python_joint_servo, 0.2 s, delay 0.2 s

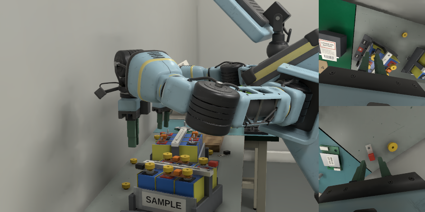R joints 121 33 -99 40 -84 80 -156, 690 -408 48, 6 -1 -100, 30 95 1, 36. L joints 138 73 -89 109 99 -103 48, 456 404 203, 0 0 -100, 18 -98 0, 16. Torso joints 330. Base. Camera -34 1432 511, 37 -91 -18, -93 -37 -2
right.servo_j([2.109, 0.577, -1.729, 0.690, -1.466, 1.390, -2.727])
right.gripper.move(0.036)
left.servo_j([2.403, 1.270, -1.559, 1.899, 1.735, -1.796, 0.833])
left.gripper.move(0.016)
torso.move(0.330)
base.move(0.000, 0.000, 0.000)

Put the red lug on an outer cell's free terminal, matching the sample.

right.servo_j([2.103, 0.565, -1.730, 0.670, -1.466, 1.392, -2.752])
